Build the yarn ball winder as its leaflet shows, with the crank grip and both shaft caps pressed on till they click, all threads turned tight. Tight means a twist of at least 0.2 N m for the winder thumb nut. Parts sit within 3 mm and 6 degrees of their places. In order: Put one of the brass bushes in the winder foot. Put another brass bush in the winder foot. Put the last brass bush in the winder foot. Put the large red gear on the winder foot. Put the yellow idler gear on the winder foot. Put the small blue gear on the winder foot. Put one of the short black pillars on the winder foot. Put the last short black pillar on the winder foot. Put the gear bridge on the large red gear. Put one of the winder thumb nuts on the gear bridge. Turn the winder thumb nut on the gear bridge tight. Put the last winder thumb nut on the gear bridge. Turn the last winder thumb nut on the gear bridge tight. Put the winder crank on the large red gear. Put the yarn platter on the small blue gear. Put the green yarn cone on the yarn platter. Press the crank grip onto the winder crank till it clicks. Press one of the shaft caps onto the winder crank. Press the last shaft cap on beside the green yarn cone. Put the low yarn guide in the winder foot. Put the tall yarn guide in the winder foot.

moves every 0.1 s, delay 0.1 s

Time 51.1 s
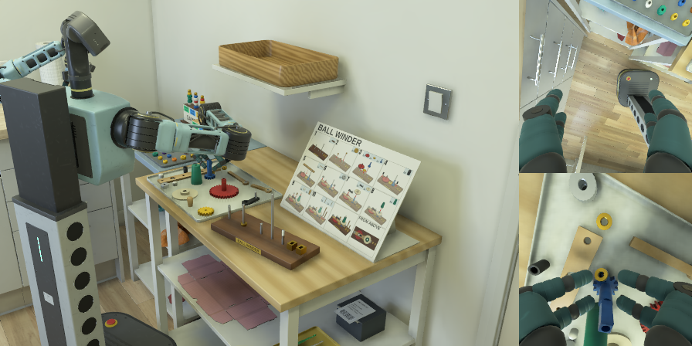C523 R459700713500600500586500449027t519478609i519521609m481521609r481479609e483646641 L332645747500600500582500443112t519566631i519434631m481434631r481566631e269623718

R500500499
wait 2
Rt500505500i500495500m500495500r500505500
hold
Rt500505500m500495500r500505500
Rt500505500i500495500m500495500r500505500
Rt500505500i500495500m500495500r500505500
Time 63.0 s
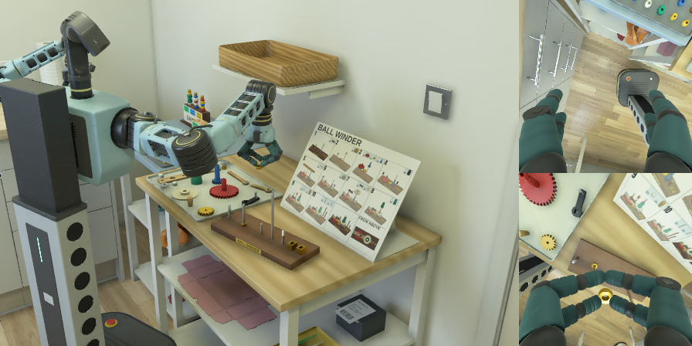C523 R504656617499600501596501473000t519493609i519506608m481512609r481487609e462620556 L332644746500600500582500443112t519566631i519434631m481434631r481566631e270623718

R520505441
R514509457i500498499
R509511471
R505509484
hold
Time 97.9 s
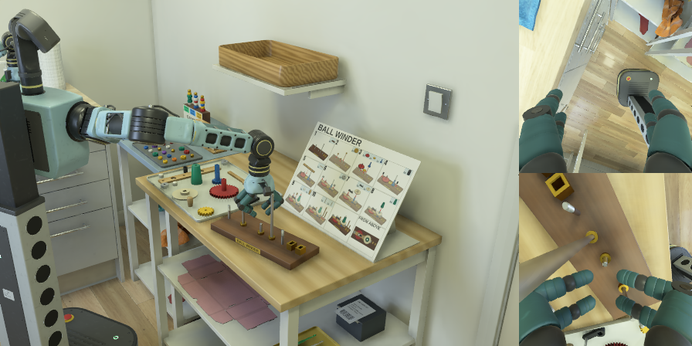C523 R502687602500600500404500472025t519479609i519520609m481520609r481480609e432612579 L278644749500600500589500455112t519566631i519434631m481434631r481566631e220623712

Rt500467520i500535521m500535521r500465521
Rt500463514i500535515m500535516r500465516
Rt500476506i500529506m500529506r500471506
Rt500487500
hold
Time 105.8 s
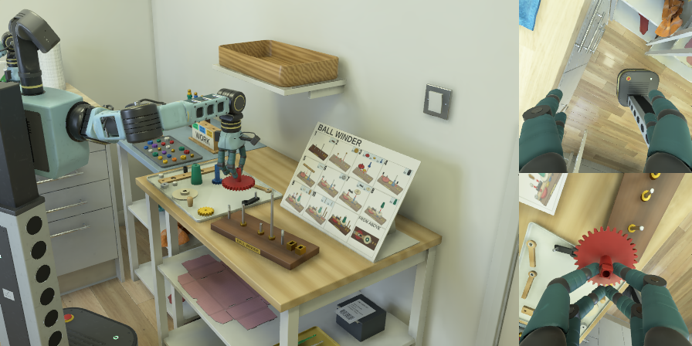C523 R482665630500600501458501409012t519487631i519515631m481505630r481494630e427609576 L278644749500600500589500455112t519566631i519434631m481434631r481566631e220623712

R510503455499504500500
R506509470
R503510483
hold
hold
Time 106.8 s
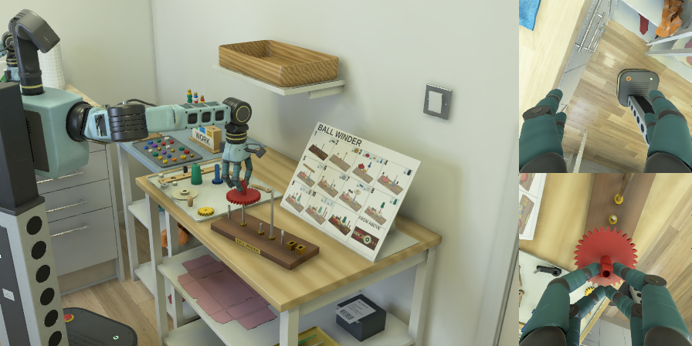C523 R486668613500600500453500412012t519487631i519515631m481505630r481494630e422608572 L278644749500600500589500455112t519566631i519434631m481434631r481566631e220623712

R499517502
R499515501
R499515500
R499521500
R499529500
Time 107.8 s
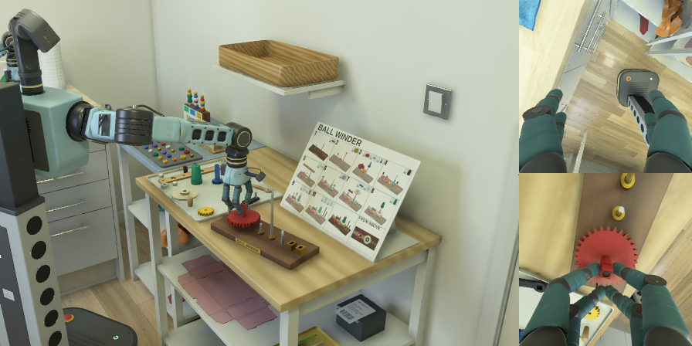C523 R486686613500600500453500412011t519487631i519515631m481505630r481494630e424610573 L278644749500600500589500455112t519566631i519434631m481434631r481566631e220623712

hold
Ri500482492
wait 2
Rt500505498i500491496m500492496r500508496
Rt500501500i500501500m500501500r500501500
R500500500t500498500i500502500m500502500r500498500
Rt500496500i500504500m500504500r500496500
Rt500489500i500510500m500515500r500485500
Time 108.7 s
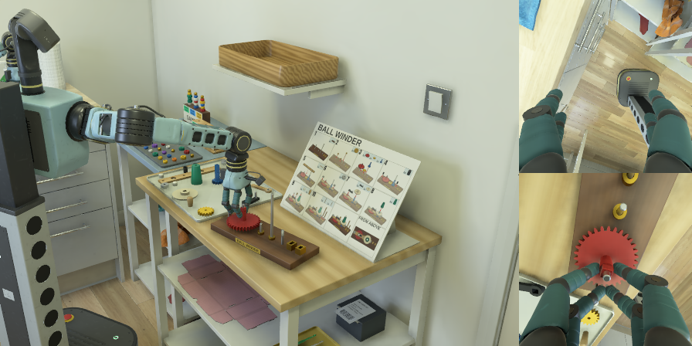C523 R486689613500600500453500412015t519486631i519517631m481507631r481493631e425611574 L278644749500600500589500455112t519566631i519434631m481434631r481566631e220623712

Rt500480500i500520500m500524500r500476500
Rt500486500i500514500
Rt500492500i500507500m500514500
Rr500494500
hold
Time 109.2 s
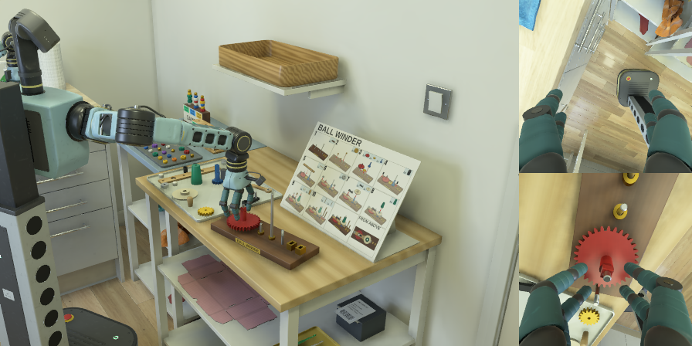C523 R486689613500600500453500412049t519468631i519533631m481530631r481470631e425611574 L278644749500600500589500455112t519566631i519434631m481434631r481566631e220623712

R499495499
R499486499e496501497
R497478501500501500500
R494473505500502500500
R484473515500506500500
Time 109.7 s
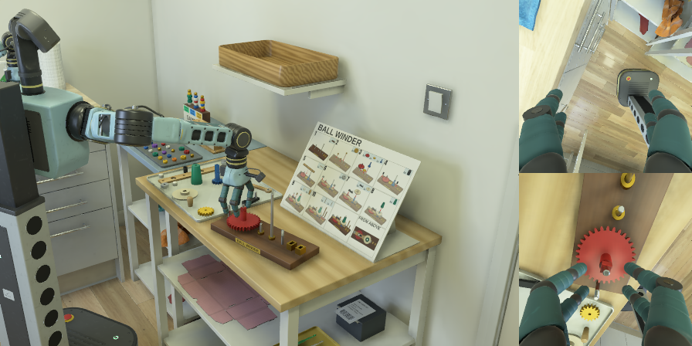C523 R486684614500600500452500412049t519468631i519533631m481532631r481468631e424611573 L278644749500600500589500455112t519566631i519434631m481434631r481566631e220623712

R471476529500512500500
R458487540500518500500
R449503548500522500500e498495501
R447519549500523500500
R451532547501523501500
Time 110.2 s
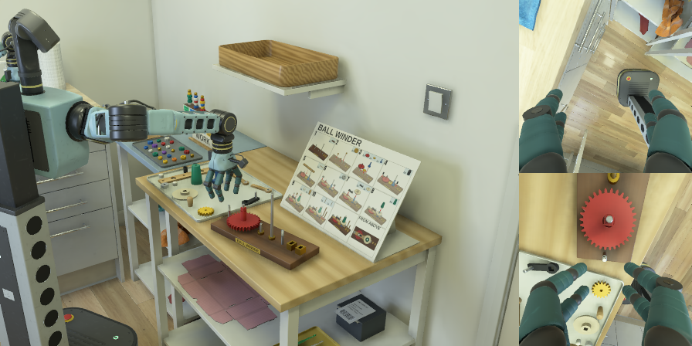C523 R471680628501600499435500424049t519468631i519533631m481532631r481468631e422608573 L278644749500600500589500455112t519566631i519434631m481434631r481566631e220623712

R459539539501521501500
R469541530501518501500
R479537521501513501500
R487530512
R493521506
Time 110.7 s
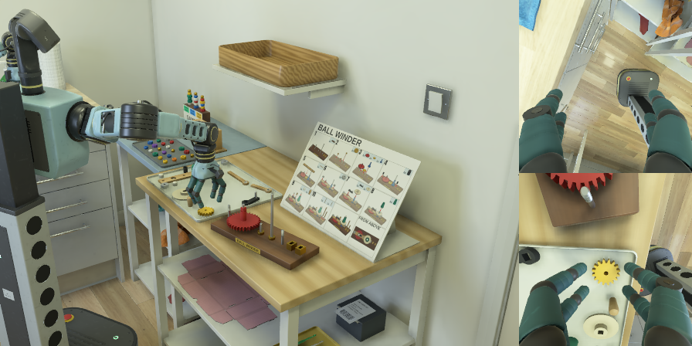C523 R460693639500600499420500440049t519468631i519533631m481532631r481468631e427608576 L278644749500600500589500455112t519566631i519434631m481434631r481566631e220623712

hold
hold
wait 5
R501500499
hold
hold
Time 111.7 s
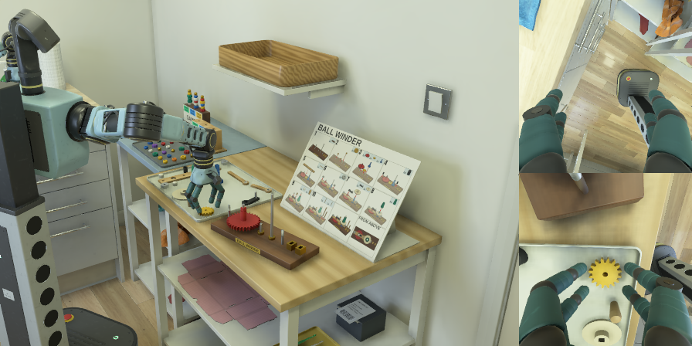C523 R459697640500600500419500441049t519468631i519533631m481532631r481468631e430609578 L278644749500600500589500455112t519566631i519434631m481434631r481566631e220623712

hold
R499505500
R498511501500500499500
R498514501
R499513501
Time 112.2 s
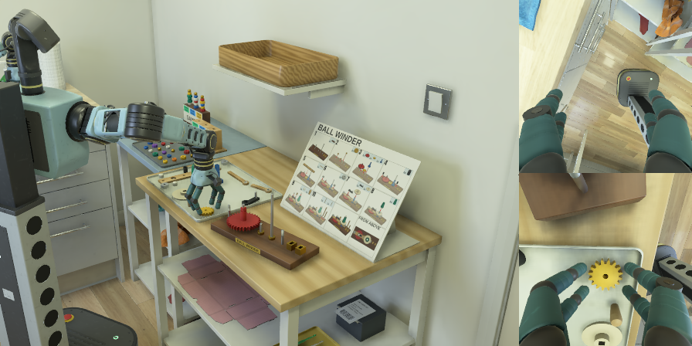C523 R459699640500600500419500441049t519468631i519533631m481532631r481468631e430610578 L278644749500600500589500455112t519566631i519434631m481434631r481566631e220623712

R499509500
hold
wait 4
Rt500501500i500499500m500499500r500501500
Rt500505500i500495500m500495500r500505500
hold
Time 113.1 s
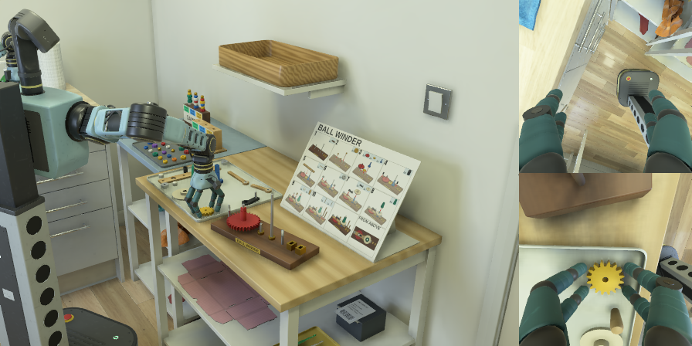C523 R459702640500600500419500441048t519468631i519532631m481532631r481467631e432610579 L278644749500600500589500455112t519566631i519434631m481434631r481566631e220623712

Rt500505500
Rt500505500i500495500m500495500r500505500
Rt500502500i500495500r500505500
Rt500499500i500500501m500499500r500505500
Rt500499500i500501500m500501500r500505500
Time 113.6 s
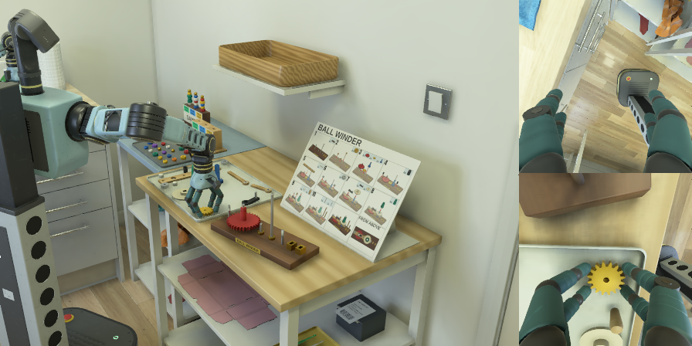C523 R459701640500600500419500441040t519473631i519529631m481529631r481472631e431610579 L278645749500600500589500455112t519566631i519434631m481434631r481566631e220623712

Rr500505500
Rt500503499i500496499m500496499r500504499
Rt500505499i500491499m500492499r500507499
Rt500505499r500507498
Ri500492499
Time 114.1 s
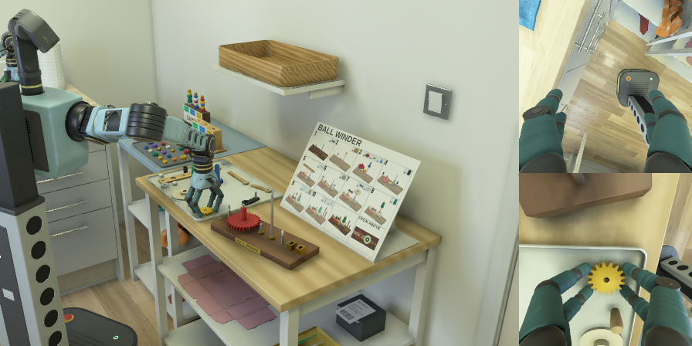C523 R459701640500600500419500441039t519474631i519529631m481528631r481474631e431610579 L278644749500600500589500455112t519566631i519434631m481434631r481566631e220623712

hold
Rr500505499
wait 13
R501502499
R501497499
R502491499501502500500
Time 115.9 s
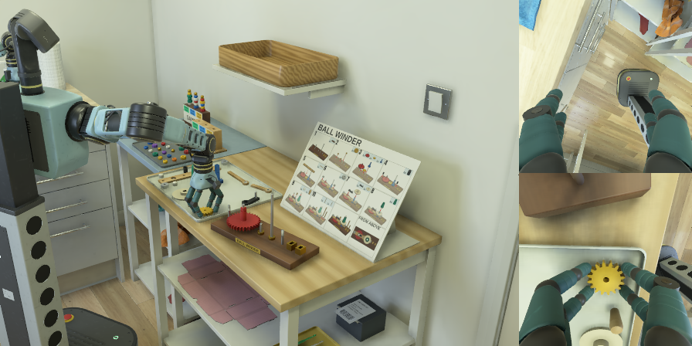C523 R459702640500600499419500441039t519474631i519529631m481527631r481475631e432610579 L278644749500600500589500455112t519566631i519434631m481434631r481566631e220623712

R504480499501512500500e492499494
R507470498501525500500e490498493
R513463496500538500500e489497491
R519459492500548500500e490495494
R524458487500554500500e490495494
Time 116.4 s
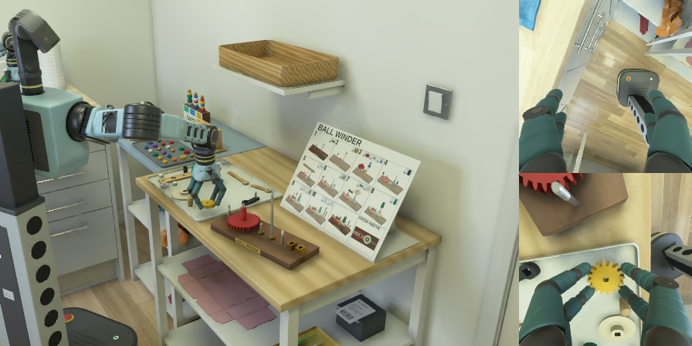C523 R462693639500600500407500463039t519473631i519528631m481527631r481476630e429609577 L278644749500600500589500455112t519566631i519434631m481434631r481566631e220623712

R528459482500558500500
R532461477500560500500
R534463473500561500500
R536466469500561500500
R536470465500561500500e496494500
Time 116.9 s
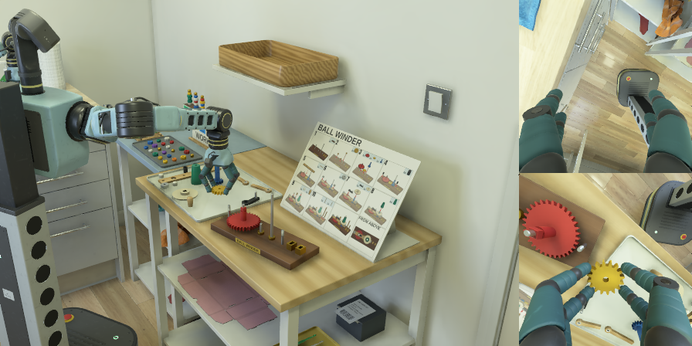C523 R473678632500600500407500538038t519473631i519528631m481527631r481476630e425607575 L278644749500600500589500455112t519566631i519434631m481434631r481566631e220623712

R538476462500561500500
R539481459500561500500
R540489457499561500500
R540495457499561500500
R539503456499560500500e511501508
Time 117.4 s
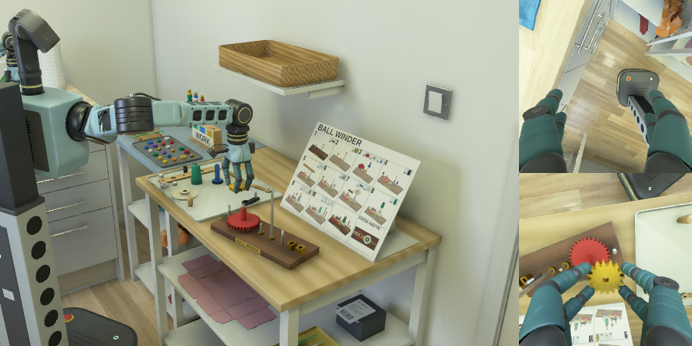C523 R489670616499600500470500595038t519473631i519528631m481527631r481476630e425604577 L278644749500600500589500455112t519566631i519434631m481434631r481566631e220623712

R537509457499560499500e513504508
R532516460499558499500m500496499r500503500
R527521464499554499500
R519523472499547499500
R512524479499539499500
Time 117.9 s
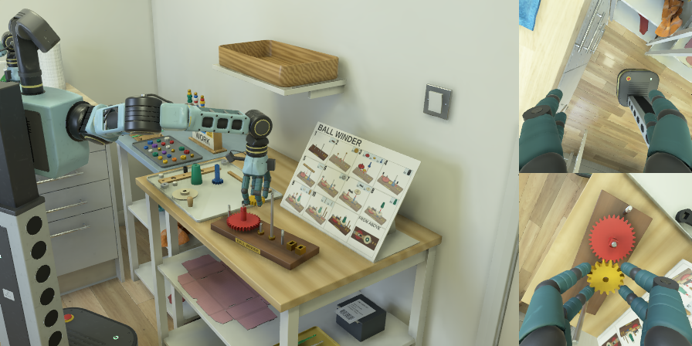C523 R501674603499600500537500593038t519473631i519528631m481527631r481476631e430605579 L278644749500600500589500455112t519566631i519434631m481434631r481566631e220623712

R506522487499529499500
R503519492500519499500
R501513496
R500507498500505500500
hold
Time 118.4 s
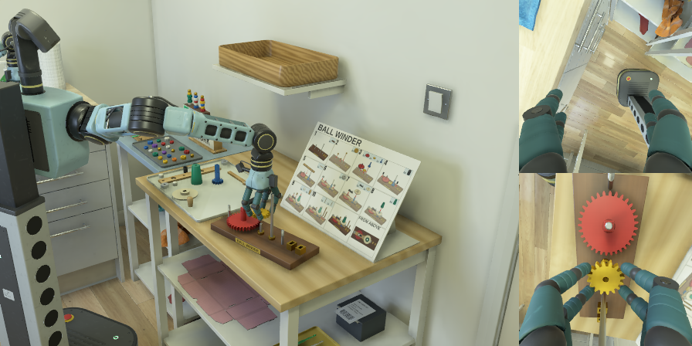C523 R504682598499600500565500576038t519473631i519528631m481527631r481476631e432607581 L278644749500600500589500455112t519566631i519434631m481434631r481566631e220623712

hold
hold
hold
R499506500500498499500
R499512499500496499500
R499516499
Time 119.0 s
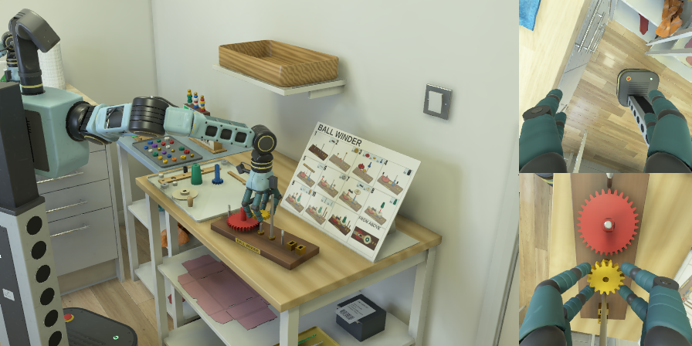C523 R504683598500600500565500576038t519473631i519528631m481527631r481476631e432607581 L278644749500600500589500455112t519566631i519434631m481434631r481566631e220623712

R499515499500497500500
R499513500
R499512500
R499515500
R499518500e504508501
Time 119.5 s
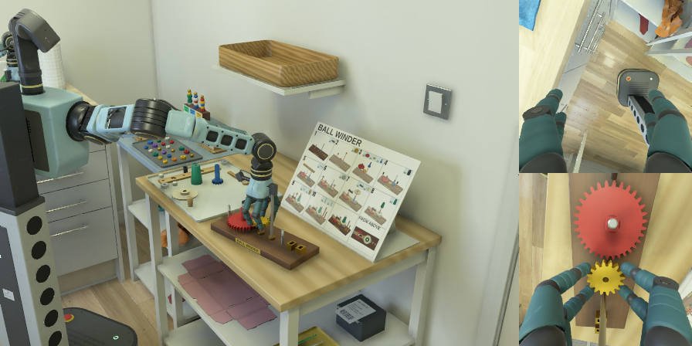C523 R504688598500600500563500578038t519473631i519528631m481527631r481476631e433608582 L278644749500600500589500455112t519566631i519434631m481434631r481566631e220623712

R499518500e504508501
R499515500e503508500
hold
R498504500
hold
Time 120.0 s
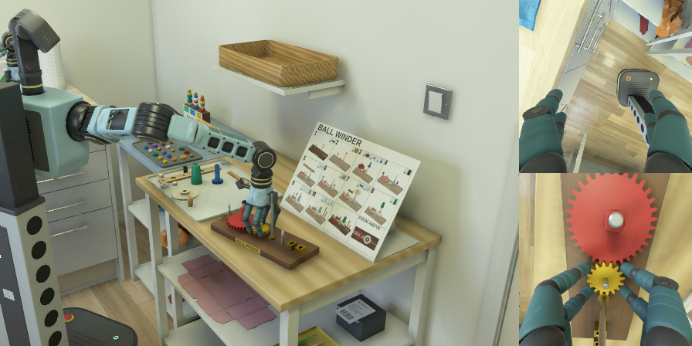C523 R504694598500600500563500578038t519473631i519528631m481527631r481476631e435611582 L278644749500600500589500455112t519566631i519434631m481434631r481566631e220623712

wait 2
Rt500502500i500497500m500498500r500502500
R499500500t500499500i500501500m500499500r500501500
Rt500498500i500502500m500502500r500498500
Rt500498500i500502500m500502500r500498500
Rr500498500
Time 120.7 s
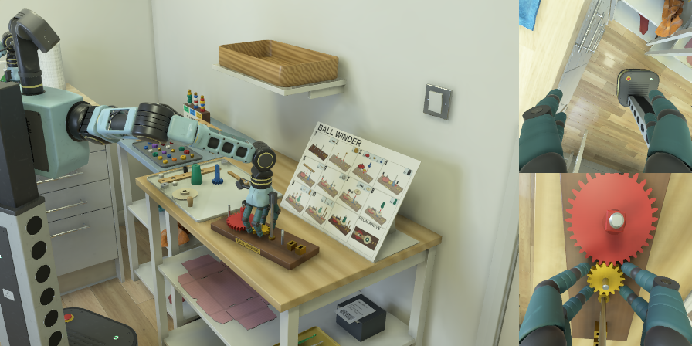C523 R504694598500600500563500578041t519472631i519529631m481528631r481474631e435611582 L278644749500600500589500455112t519566631i519434631m481434631r481566631e220623712

Ri500499500
R499494500i500499500
R499485500
R499475500
R498467501r500497500
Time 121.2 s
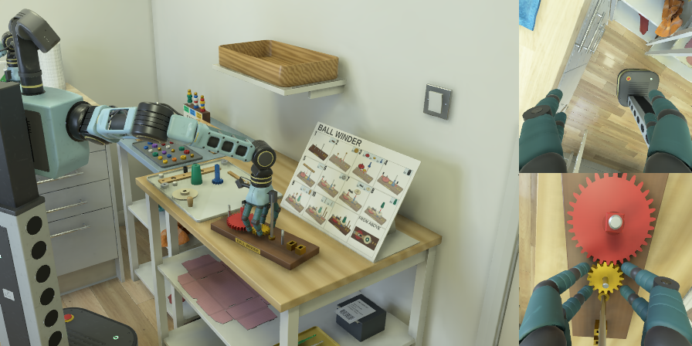C523 R504691598500600500563500578041t519471631i519529631m481529631r481473631e434610582 L278644749500600500589500455112t519566631i519434631m481434631r481566631e220623712

R495462510
R488458524t500499500
R481457542500495500500i500501500
R476457558500486500500e492486500
R473461570500476500500e499492503
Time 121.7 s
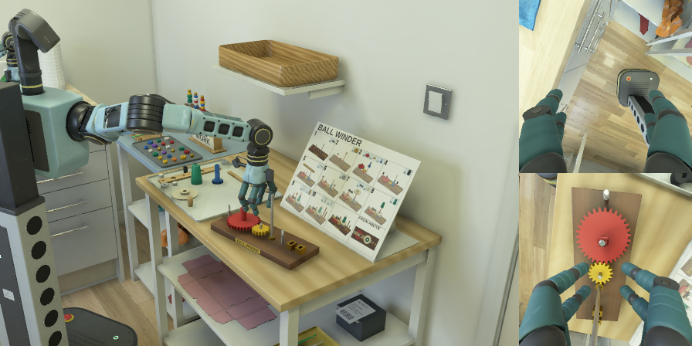C523 R499676608500600500559500580042t519471631i519529631m481529631r481471631e430604581 L278644749500600500589500455112t519566631i519434631m481434631r481566631e220623712

R472469579500467500500e507500507
R471479584500462500500
R471489587501459500500
R471496588501458500500
R471501588501457501500
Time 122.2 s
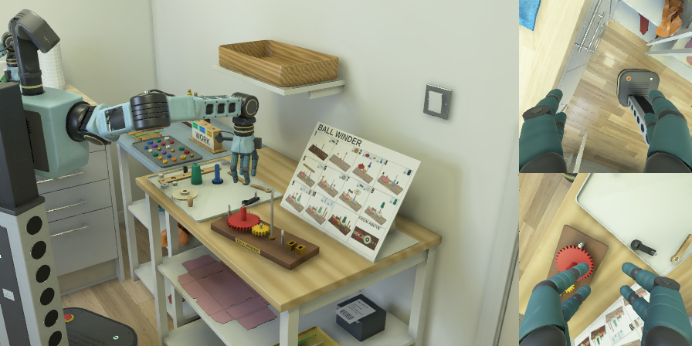C523 R490668636501600499522501597043t519471631i519530631m481529631r481470631e433604584 L278644749500600500589500455112t519566631i519434631m481434631r481566631e220623712

R471505589501457500500
R471509588501458500500
R471512588502458500500
R470513587502459500500e534577562
R471515584502460500500e525576571
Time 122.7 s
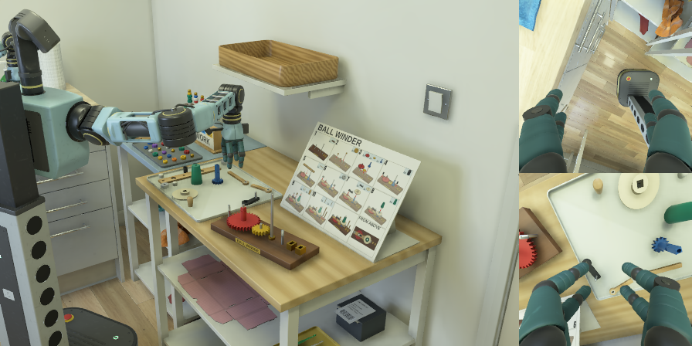C523 R479671669500600499467501594043t519471631i519530631m481529631r481470631e448619597 L278644749500600500589500455112t519566631i519434631m481434631r481566631e220623712

R471515579501462500500
R474517570501469500500
R477519559501478499500
R483519544
R488519528
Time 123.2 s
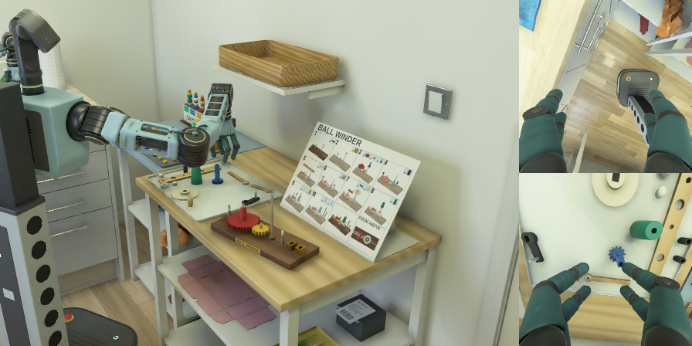C523 R469679698500600500430500572043t519470631i519530631m481529631r481470631e454644626 L278645749500600500589500455112t519566631i519434631m481434631r481566631e220623712

R493515515
R497510507
hold
R499502500
hold
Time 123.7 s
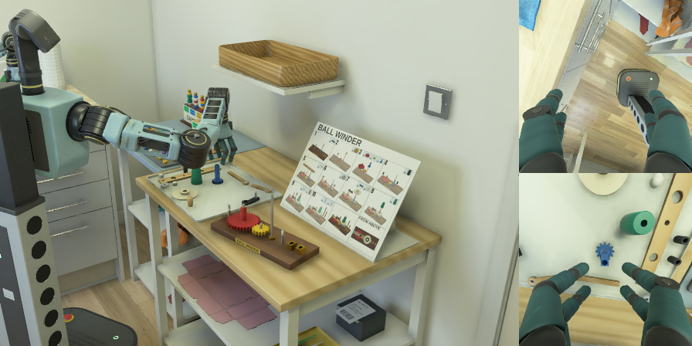C523 R468683702500600501429500571043t519470631i519530631m481529631r481470631e453646629 L278644749500600500589500455112t519566631i519434631m481434631r481566631e220623712

hold
hold
Rt500511500i500489500m500490500r500511500
Rt500508498i500487497m500487497r500514497
Rt500503500i500496500m500497500r500504500
Rt500504500i500496500m500496500r500504500
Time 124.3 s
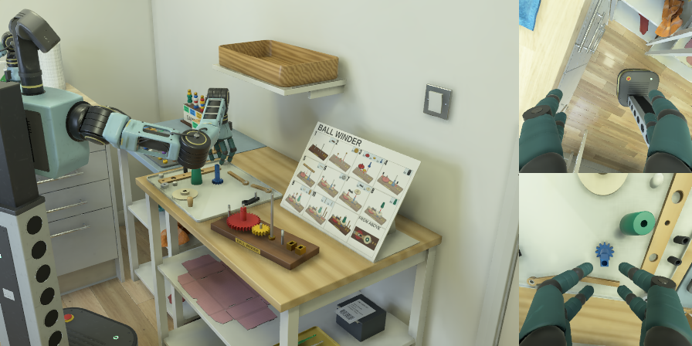C523 R468683702501600501429500571026t519478630i519521630m481520630r481480630e453646629 L278644749500600500589500455112t519566631i519434631m481434631r481566631e220623712

Rt500509498i500486496m500487496r500514496
Rt500523491i500467484m500467484r500534483
Rt500503500i500495499m500495499r500506499
Rt500493504i500511505m500510505r500489505
Rr500487505
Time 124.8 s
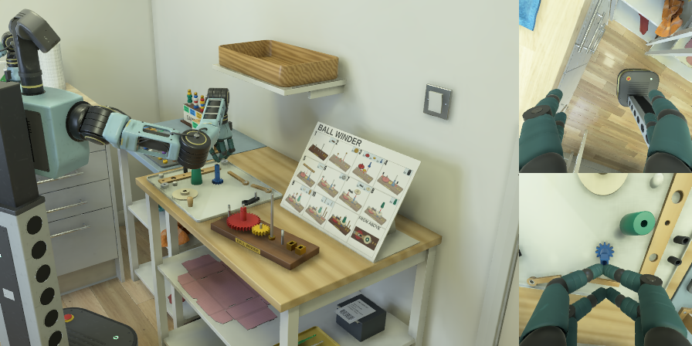C523 R468683702501600501429500571000t519491627i519504625m481506626r481495626e453646629 L278644749500600500589500455112t519566631i519434631m481434631r481566631e220623712

Rt500495502
R500503499i500504501m500504501
R500509498499500501500
R500514497
R500515497
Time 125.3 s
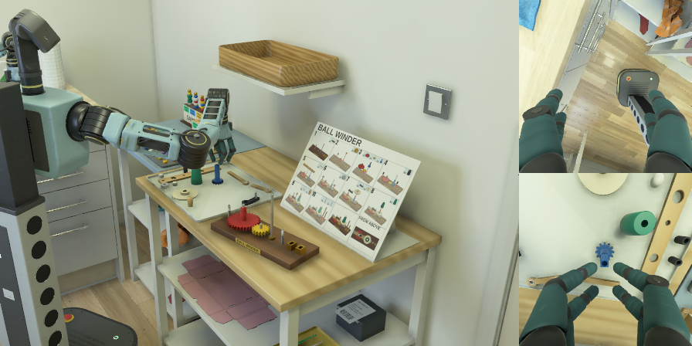C523 R468684702500600500429500571020t519482631i519518631m481518631r481482631e453647629 L278644749500600500589500455112t519566631i519434631m481434631r481566631e220623712

R499512498
hold
R499503499
hold
hold
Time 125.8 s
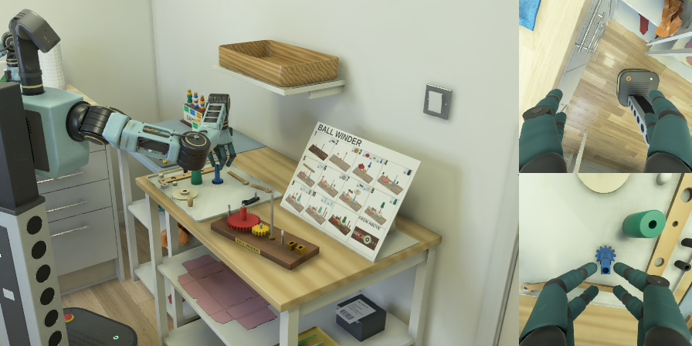C523 R468688701500600500429500571021t519482631i519518631m481518631r481482631e453648628 L278644749500600500589500455112t519566631i519434631m481434631r481566631e220623712

hold
Rt500506500i500495500m500495500r500504500
hold
Rt500506500i500495500r500504500
Rt500506500i500495500m500495500r500504500
Rt500504500i500495500m500495500r500504500
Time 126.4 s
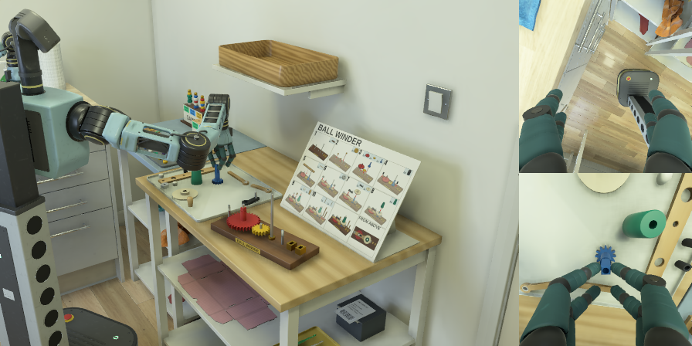C523 R468688701500600500429500571010t519487632i519514631m481514631r481486631e453648628 L278644749500600500589500455112t519566631i519434631m481434631r481566631e220623712

Rt500500499i500500499m500495500r500504500
Ri500500499m500495500r500504500
Rm500495500r500504500
Rm500495500r500504500
Rr500504500
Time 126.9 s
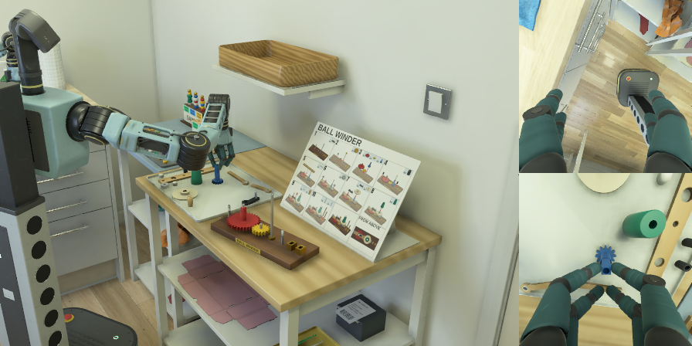C523 R468688701500600500429500571011t519487631i519515631m481508631r481491631e453648628 L278644749500600500589500455112t519566631i519434631m481434631r481566631e220623712

Ri500497499m500498499r500502499
Rt500505498i500492497m500493496r500507496
Rt500508497i500487495m500488494r500512494
Rt500510496i500486494m500486493r500513493
hold
Rr500513494
hold
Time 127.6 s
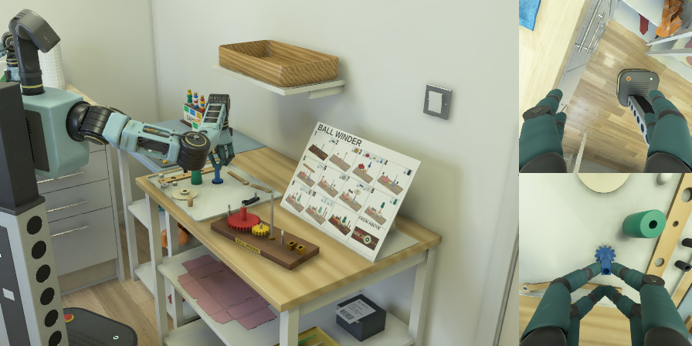C523 R468688701500600500429500571007t519489630i519513630m481505630r481493630e453648628 L278644749500600500589500455112t519566631i519434631m481434631r481566631e220623712

hold
R500495499
R500489498
R504482490
R509476480500501500500
R517469463500508500500
R524462449500516500500
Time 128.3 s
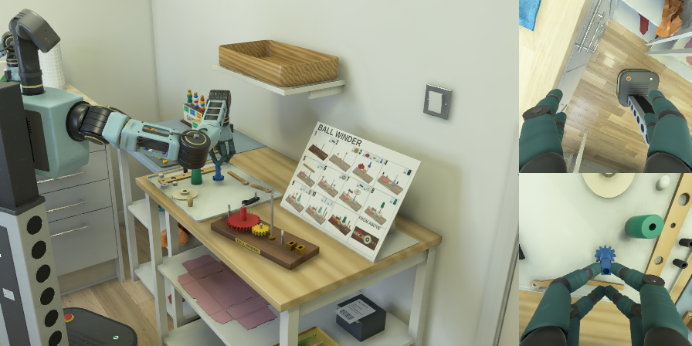C523 R469683699500600500430500571007t519489630i519513630m481505630r481493630e453646627 L278645749500600500589500455112t519566631i519434631m481434631r481566631e220623712

R528458438500524500500
R531456432500529500500
R531456429500532500500
R531456428500533500500
R530457427499534500500
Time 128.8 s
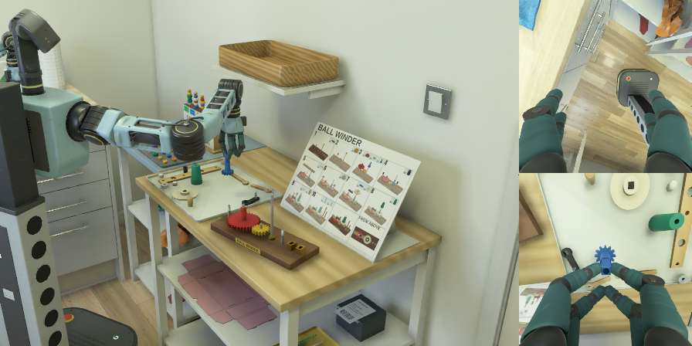C523 R480668675500600501456499590007t519489630i519513630m481505630r481493630e453632608 L278644749500600500589500455112t519566631i519434631m481434631r481566631e220623712

R530458426499534500500e475451460
R529462424499534500500e473460464
R529466422500533500500
R529470420500533500500
R529473418500533500500
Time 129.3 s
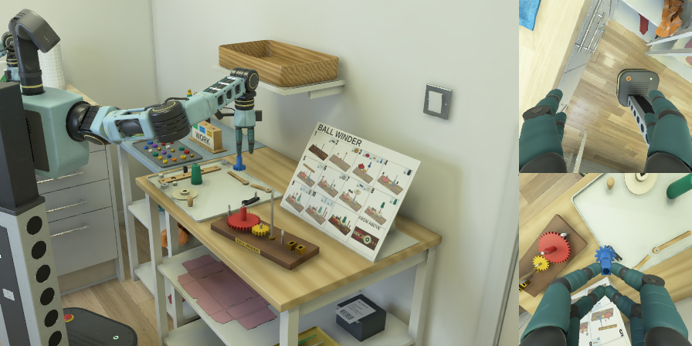C523 R492653648500600501498499600007t519489630i519513630m481505630r481493630e443613592 L278644749500600500589500455112t519566631i519434631m481434631r481566631e220623712

R529475418499534500500
R529476418499534500500
R529477418499534500500e490483497
R529479418499533500500e496485503
R527481421499532500500
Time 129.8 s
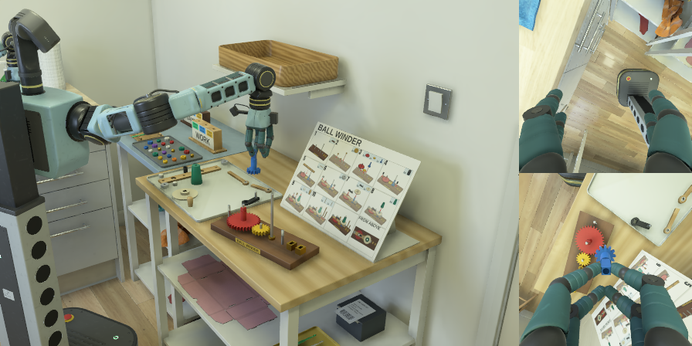C523 R505643614499600501545499589007t519489630i519513630m481505630r481493630e436604586 L278644749500600500589500455112t519566631i519434631m481434631r481566631e220623712

R525485427499529500500
R523490437498522500500
R519497448498514500500
R514504463
R509508475
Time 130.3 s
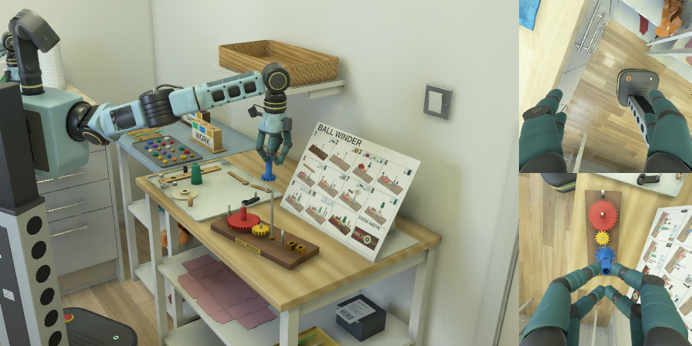C523 R513639592500600501568499574007t519489630i519513630m481505630r481493630e439603590 L278644749500600500589500455112t519566631i519434631m481434631r481566631e220623712

R505508486
R502505493
hold
hold
hold
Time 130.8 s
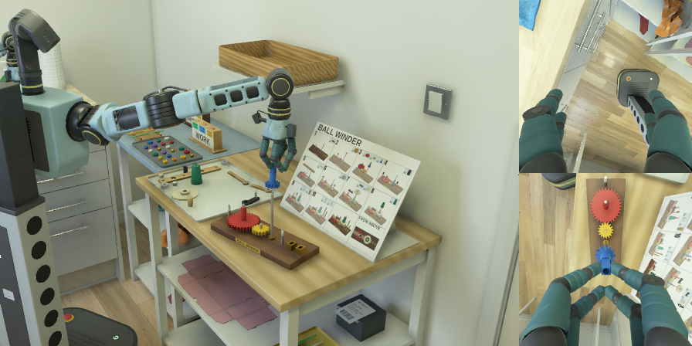C523 R515641587500600500568500573007t519489630i519513630m481505630r481493630e441605593 L278644749500600500589500455112t519566631i519434631m481434631r481566631e220623712

hold
hold
hold
R498499500
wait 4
R499506501
R499512502500501500500
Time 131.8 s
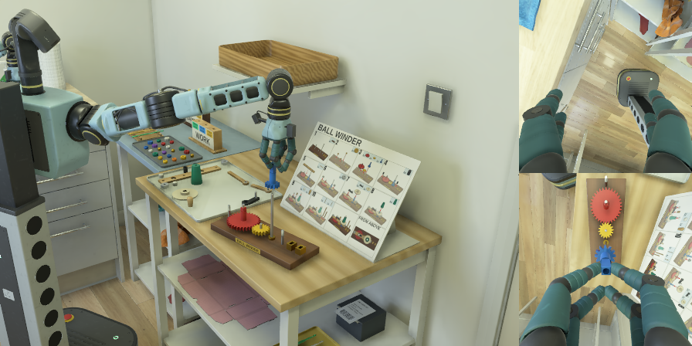C523 R515641587500600500568500573007t519489630i519513630m481505630r481493630e441605593 L278644749500600500589500455112t519566631i519434631m481434631r481566631e220623712

R499516502
R498516502
R498513501
R498512501
R499516500
